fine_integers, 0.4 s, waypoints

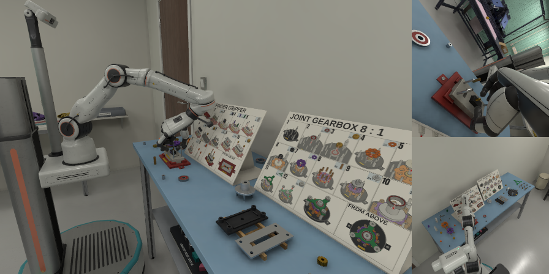R 463 -285 46, -4 39 -92, -100 1 5, 18, tips 25 38 156, 24 92 157, 9 62 105, -14 57 94, -30 55 84. Base. Camera 160 -1260 387, 43 86 -26, 89 -45 -1
46316,-28529,4641,-20039,20381,4560,1798,2465,3773,15567,2432,9216,15651,920,6186,10486,-1432,5741,9355,-3013,5485,8427,0,0,0

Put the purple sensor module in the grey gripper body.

47012,-27712,9707,-21712,20231,3583,1817,2505,3897,15535,2432,9416,15651,916,6201,10514,-1446,5736,9329,-2986,5520,8370,-1,3,-1
